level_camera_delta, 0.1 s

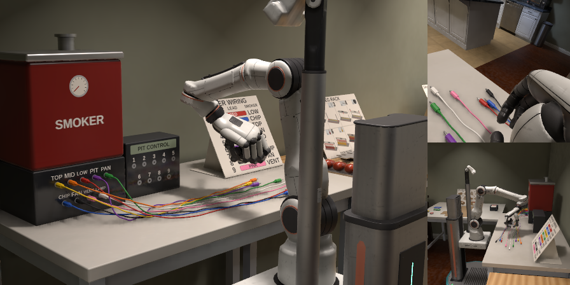R 119 426 1898, 17 94 30, 91 -3 -42, 5, tips 24 47 154, 25 86 157, 9 61 105, -14 57 94, -31 55 85. Base. Camera 522, 0 18 98, 100 0 0

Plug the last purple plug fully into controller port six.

R498513547503521496501t500499500i500499500m500500499r500500500l500500500 B500500500
